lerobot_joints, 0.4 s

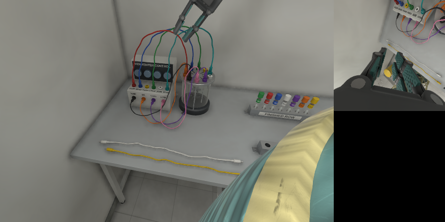R joints 138 45 56 111 -36 -53 63, 665 -68 449, 4 59 -80, -31 -76 -58, 26. Torso joints 662. Base. Camera 134 133 602, 73 -20 -66, -27 -96 -1
{"j1.pos": 137.5, "j2.pos": 45.4, "j3.pos": 55.9, "j4.pos": 111.0, "j5.pos": -35.7, "j6.pos": -52.9, "j7.pos": 62.6, "grip.pos": 24, "t1.pos": 661.8, "forward.pos": 0.0, "left.pos": 0.0, "turn_left.pos": 0.0}

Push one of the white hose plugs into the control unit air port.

{"j1.pos": 136.8, "j2.pos": 43.2, "j3.pos": 50.7, "j4.pos": 117.6, "j5.pos": -34.1, "j6.pos": -35.8, "j7.pos": 76.8, "grip.pos": 24, "t1.pos": 661.9, "forward.pos": 0.0, "left.pos": 0.0, "turn_left.pos": 0.0}
